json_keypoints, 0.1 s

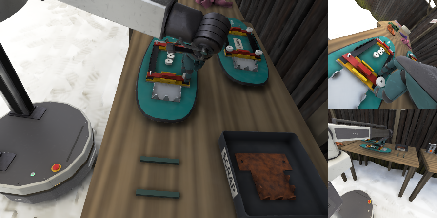R 769 -85 920, 1 -1 -100, -8 100 -1, 32, tips 15 24 122, 23 71 123, 6 71 123, -8 31 78, -18 32 70. Base. Camera 705 -640 1338, 1 68 -73, 99 10 10
{"arm": {"points": [768.1, -84.3, 1040.3, 771.4, -110.7, 920.5, 767.1, -59.3, 920.1], "thumb": [15.4, 24.2, 121.9], "index": [23.4, 70.7, 123.0], "middle": [6.1, 70.8, 122.7], "ring": [-8.5, 31.3, 78.2], "little": [-18.4, 32.4, 70.3]}, "base": [0.0, 0.0, 0.000]}

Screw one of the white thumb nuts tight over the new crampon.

{"arm": {"points": [771.8, -85.2, 1039.0, 777.5, -109.5, 918.9, 764.4, -59.9, 919.2], "thumb": [15.6, 24.7, 121.9], "middle": [6.1, 70.3, 122.7], "ring": [-8.2, 30.5, 77.3], "little": [-18.2, 32.8, 69.8]}, "base": [0.2, 0.0, 0.000]}
